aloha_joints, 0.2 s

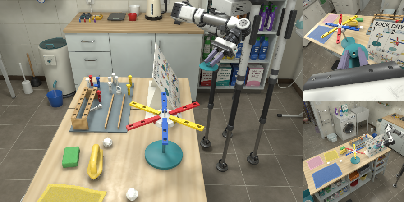R joints -10 115 -83 110 -119 105 104, 581 451 1199, 82 16 -55, 19 -98 -1, 26. Torso joints 687. Base. Camera 1224 1375 1741, -30 -77 -57, -93 37 -1
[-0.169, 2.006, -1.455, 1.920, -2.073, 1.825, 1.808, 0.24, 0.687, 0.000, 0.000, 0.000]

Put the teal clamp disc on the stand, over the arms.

[-0.172, 2.006, -1.457, 1.917, -2.074, 1.826, 1.807, 0.00, 0.687, 0.003, 0.020, -0.016]
